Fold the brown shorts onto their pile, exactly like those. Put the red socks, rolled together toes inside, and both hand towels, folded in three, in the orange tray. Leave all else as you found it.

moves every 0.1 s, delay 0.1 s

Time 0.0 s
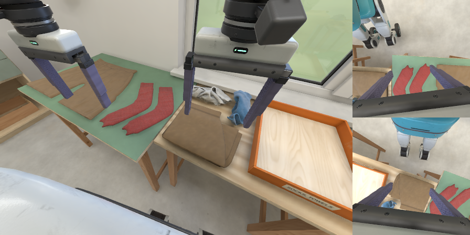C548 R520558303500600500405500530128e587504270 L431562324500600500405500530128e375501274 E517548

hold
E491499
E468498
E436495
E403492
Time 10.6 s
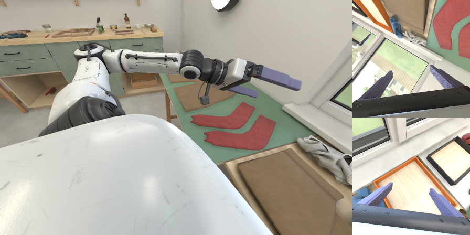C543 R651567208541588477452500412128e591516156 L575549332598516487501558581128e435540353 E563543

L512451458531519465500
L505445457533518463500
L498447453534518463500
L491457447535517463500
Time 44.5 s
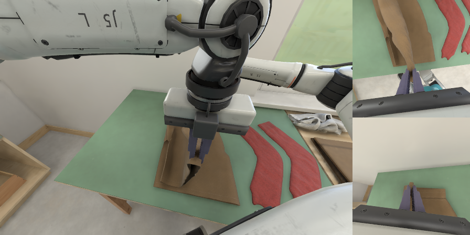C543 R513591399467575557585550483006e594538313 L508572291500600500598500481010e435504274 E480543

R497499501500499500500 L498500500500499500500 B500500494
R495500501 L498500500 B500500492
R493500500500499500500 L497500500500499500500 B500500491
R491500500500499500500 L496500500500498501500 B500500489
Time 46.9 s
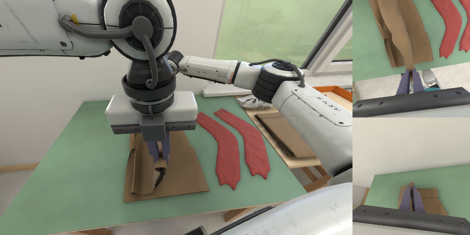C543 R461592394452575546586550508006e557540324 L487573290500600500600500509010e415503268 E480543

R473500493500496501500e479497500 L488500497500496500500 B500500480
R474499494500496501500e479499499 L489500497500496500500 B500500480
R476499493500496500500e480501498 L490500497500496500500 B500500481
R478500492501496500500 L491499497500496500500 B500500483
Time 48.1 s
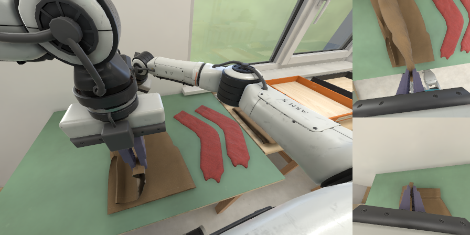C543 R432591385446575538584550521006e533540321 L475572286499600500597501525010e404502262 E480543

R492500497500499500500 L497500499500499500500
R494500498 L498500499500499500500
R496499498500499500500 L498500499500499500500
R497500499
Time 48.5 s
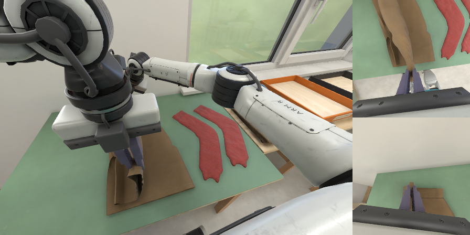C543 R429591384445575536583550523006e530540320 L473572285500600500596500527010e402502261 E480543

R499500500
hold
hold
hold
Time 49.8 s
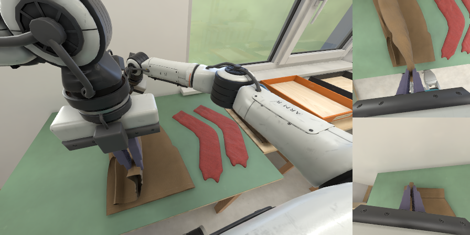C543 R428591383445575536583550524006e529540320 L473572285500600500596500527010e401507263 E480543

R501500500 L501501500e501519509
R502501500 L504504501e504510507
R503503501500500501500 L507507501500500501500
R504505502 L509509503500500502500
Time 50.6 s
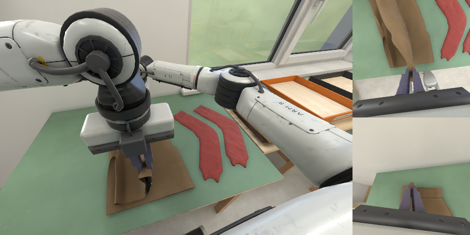C543 R431594384443574535582552523006e533542321 L479579287497600499596503527010e407516271 E480543

R508508502500500502500 L514517504500500501500
R508508502 L514517504500500502500
R508508503500500501500 L515517504500500502500
R507508502499499501500 L515517504500500502500
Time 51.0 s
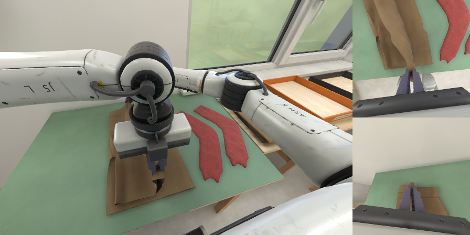C543 R435598385441573535581554523006e539545322 L486587289493600498596507528010e417520276 E480543

R507509502499500502500 L514517504499500502500
R508509503 L513518504499500502500
R508509502500500501500 L513518504500500502500
R508509502 L513518504500500502500
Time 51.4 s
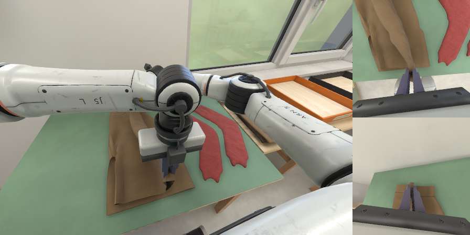C543 R438602386440572535580556523006e542548322 L492595291490599497595511528010e426523279 E480543

R508510502500500501500 L513518504500500502500
R507510503499500502500 L513518503499500502500
R508509503 L513519503e517514504
R508509502500500501500 L512519503500500501500e517518504
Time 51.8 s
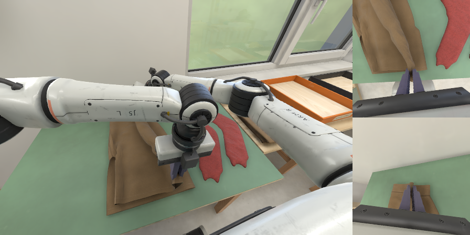C543 R442606387438571534579558522006e546551322 L498603292486599496595514528010e434528282 E480543

R507508502 L511518503500500502500
R506508502500500501500 L509515503
R505507501 L507512502500500501500
R503505501 L505509501
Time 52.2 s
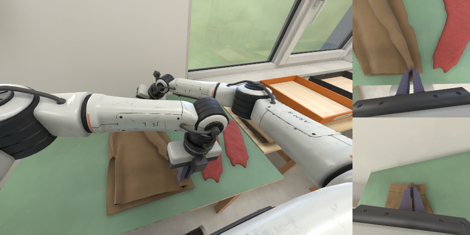C543 R445610388437570534578558523006e548553322 L502610293484599495595516528010e439533282 E480543

R502502501 L504506501
hold
hold
hold
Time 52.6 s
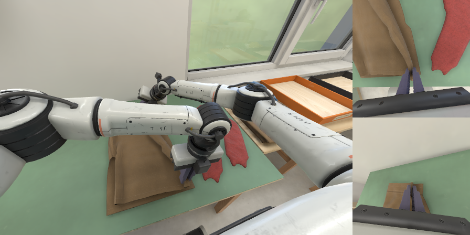C543 R446611388437570534578559523006e548554322 L503613294484599495595517528010e442534282 E480543

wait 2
L500500500500500500506
R500499500500500500513 L500500500500500500510
R500498500 L500499500
R500497500499500500527 L500499500499501500520
hold
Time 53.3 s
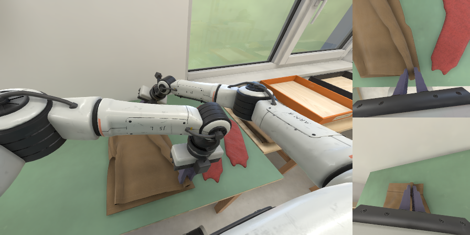C543 R446611388437570534578559523006e548553322 L503613294484599495595517528030e442534282 E480543

R500498500500500500527 L500499500500500501507
hold
R500498500 L500500500500500500500
hold
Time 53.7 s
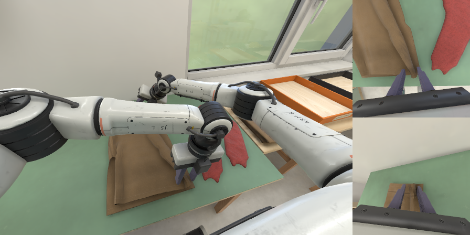C543 R446610388437570534578559522039e548553322 L503613294483598495595518527040e442534282 E480543

hold
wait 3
R504495498 L500493500
R508488496 L499485500
R512481494 L499478500
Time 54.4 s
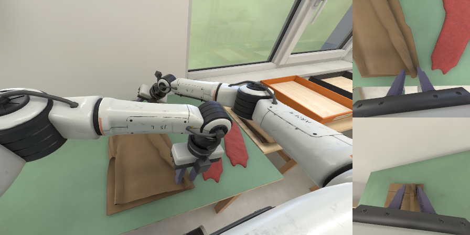C543 R446609388437570534578559522039e550552322 L503612294483598495595518527040e442533282 E480543

R515478491 L499473499
R520476489500499499500 L497470499500500499500
R524476487499499498500 L494470499501500498500
R525477487498498495500 L486472500501499497500
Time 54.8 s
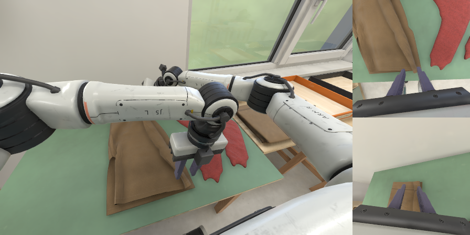C543 R455598384438571534578558523039e563546323 L502598294484599495595516527040e438526281 E480543

R524479488498497492500 L477475500501500496500
R524482488497497490500 L467477501501500495500
R525484488497497490500 L460479501501500495500
R526485488497497490500 L455481501501500496500
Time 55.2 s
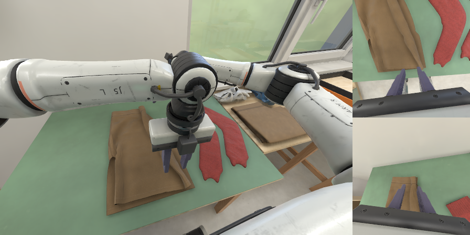C543 R466589378446579529584549524039e569538323 L491587294491600498596509528040e420521278 E480543

R526486487497497490500 L453483502501500496500
R526488486498497490500 L453486502501500495500
R526490485497498490500 L455490502501500496500
R526491485495498489500 L458492502500500498500
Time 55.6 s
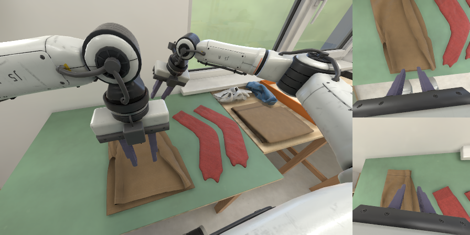C543 R476584373455586525589538526039e572533322 L472581295498600500596502528040e403521270 E480543

R525491484494498489500 L460493502
R525491483494498489500 L460494503
R526492482494498489500 L459494503
R526492481494499489500 L458494504
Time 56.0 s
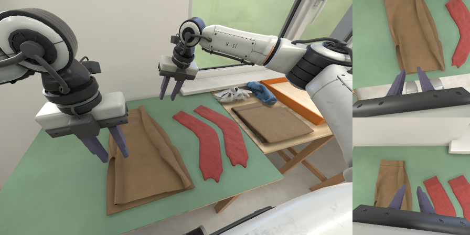C543 R487580366470594517593525526039e574528321 L454578296501600500596499528040e389523260 E480543

R526493481494499489500 L458495504
R527494480494498489500e502488497 L458496504
R526495480494498489500 L458497504
R523496482494499490500 L463498504
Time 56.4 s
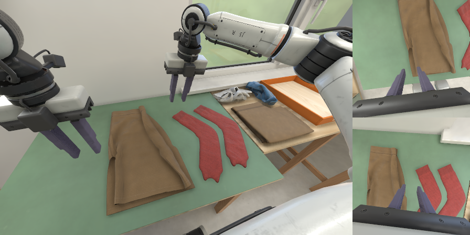C543 R499576357485599508596512527039e576523319 L435575297501600500596499528040e379525249 E480543

R519498484495499492500 L469499504
R514499487496499494500 L476500503
R510499491497499495500 L483500502
R505500495 L491500501
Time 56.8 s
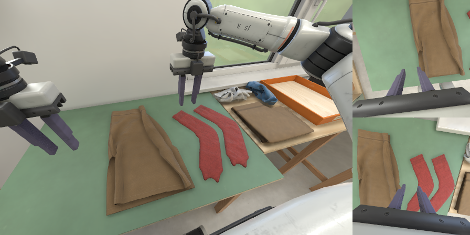C543 R508575350497600501596502528039e577521319 L421574299501600500596499528040e375526243 E480543

hold
hold
hold
R497500500500503500504
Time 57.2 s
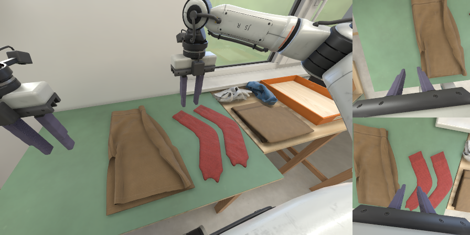C543 R509575349500600500596501529039e577521318 L419574299500600500596500528040e374526242 E480543

R493500499500506500510
R489501498500508500500
R486501497500510500520
R483502496500513500500
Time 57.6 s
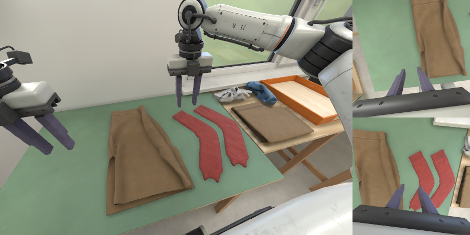C543 R506575348500600500598501519058e574520319 L419574299500600500596500528040e374526242 E480543

R481504495500515500509
R479505494500516500500
R478506495501516500510
R478507495501516500500
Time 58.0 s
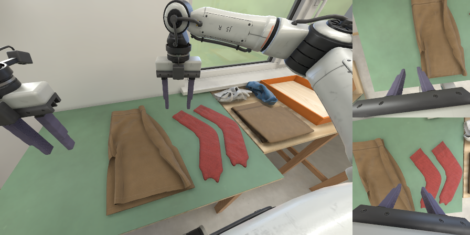C543 R495577346500600500600500493078e566520321 L419574299500600500596500528040e374526242 E480543

R478508495500516500509
R478508494500516500500
R478509494500516500510
R478511494500516500500
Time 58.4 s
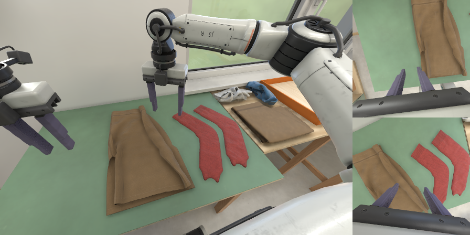C543 R486581343500600500595500468097e557520322 L419574299500600500596500528040e374526242 E480543

R478512494500516501509
R478512494500516501500
R478513494500516500510
R477514494500516500500
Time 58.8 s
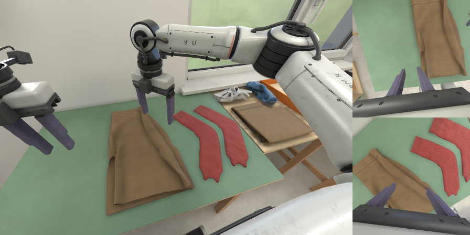C543 R476586340500600500584500446116e548522322 L419574299500600500596500528040e374526242 E480543

R477515494500516500506
R476518493501516500500
R474521493501516500505
R474528493500516501500
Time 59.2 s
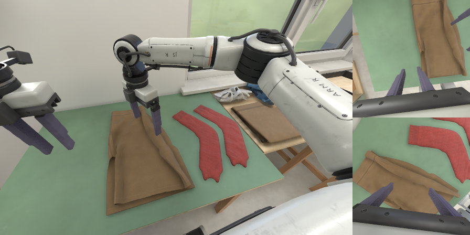C543 R466593338501600500570500429127e541524321 L419574299500600500596500528040e374526242 E480543

R477535493500515501500e478515497
R486534496500510500500e485512497
R494530499500505500500e493514499
R499524500e498514501
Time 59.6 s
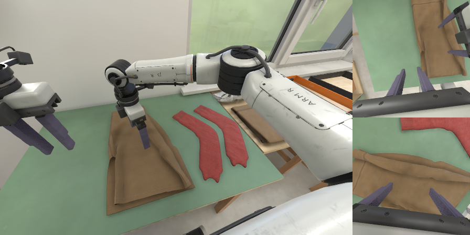C543 R458608336501600500555499417127e531530320 L419575299500600500596500528040e374526242 E480543

R500518500e500510501
R500510500501500501500e500505501
Re501502501
hold
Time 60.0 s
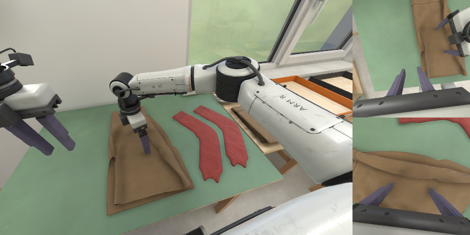C543 R458615336500600500554500416127e531536320 L419575299500600500596500528040e374527242 E480543

hold
R503501502
R505500504
R508499505
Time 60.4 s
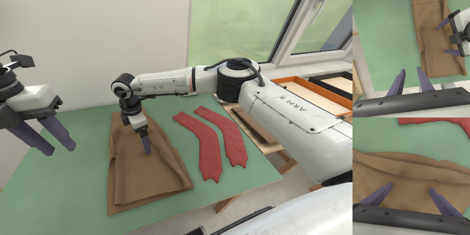C543 R459616336500600500554500416127e531536320 L419576299500600500596500528040e374527242 E480543

R510499506
R513500508
R515500509
R515500510
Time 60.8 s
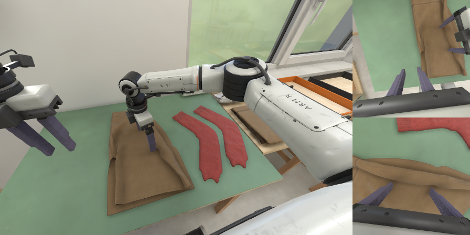C543 R464616339500600500554500416127e535536321 L419576299500600500596500528040e374527242 E480543

R515500510499499500500
R516500510
R516499510
R515498510
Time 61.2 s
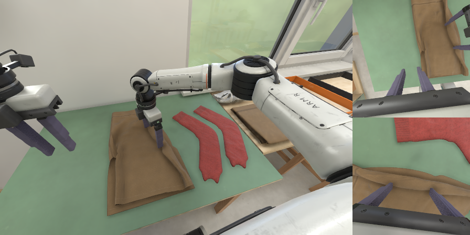C543 R472615344500600499555500417127e543536323 L419576299500600500596500528040e374527242 E480543

R515498510
R515498510
R515498510
R515498510
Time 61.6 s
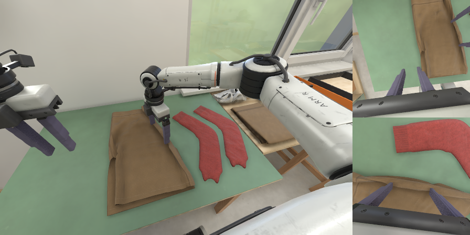C543 R478615348500600500555500417127e547535323 L419576299500600500596500528040e374527242 E480543

R516499510
R516500510
R516500510
R515500510
